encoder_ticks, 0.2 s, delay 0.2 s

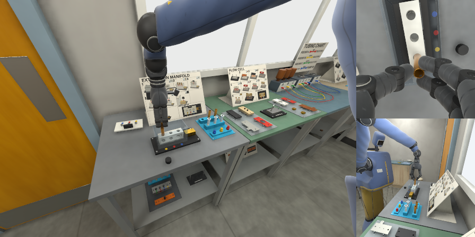R joints 134 15 -111 115 -64 34 1, 605 63 1040, 0 0 -100, -99 -15 0, 4, tips 0 -14 177, 15 13 178, -15 12 178. Torso joints 542. Base. Head -1 34. Camera 144 -5 1376, 82 -2 -57, -2 -100 0
3568,2215,782,3352,1325,2440,2063,4,0,-14,177,15,13,178,-15,12,178,542,0,0,2048,2033,2439

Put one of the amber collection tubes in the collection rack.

3543,2213,776,3361,1333,2408,2072,2,0,-12,176,15,13,177,-15,10,177,542,0,0,2048,2034,2439
